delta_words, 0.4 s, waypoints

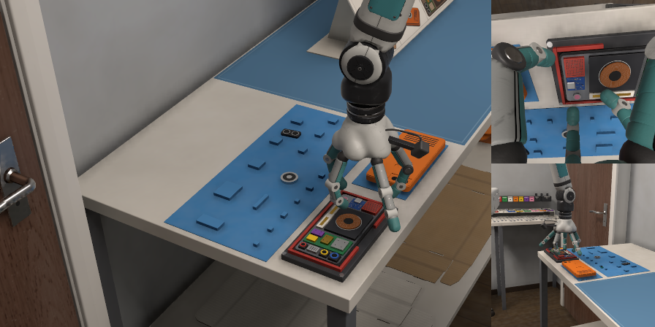R 148 826 1103, 1 100 -1, -100 1 4, 73, tips 0 -45 146, 113 -37 129, 26 36 146, -26 35 145, -111 -36 131. Base. Camera 874, -4 57 82, 100 6 0

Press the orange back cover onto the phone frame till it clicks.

R right 79 down 1 away 125 cw 28 open 28t500487501i499500500m508512501r492512502l499500499 B500500500
